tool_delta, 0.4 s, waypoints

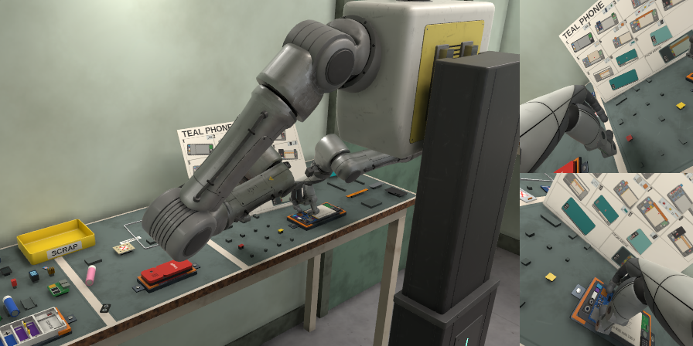R 150 671 1360, 10 99 -13, -62 17 77, 14, tips 16 30 122, 18 72 123, 6 47 80, -11 44 71. L -48 600 1186, 0 100 0, 63 0 -77, 7, tips 17 -34 122, 18 -68 123, 7 -47 80, -11 -43 72. Base. Camera 697, 1 37 93, 100 -2 0

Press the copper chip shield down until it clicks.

R499502508500500500499t500501500i500499500m500500500r500500500 L500500500500500500501t500500500i500500500m500500500r500500500 B500500500
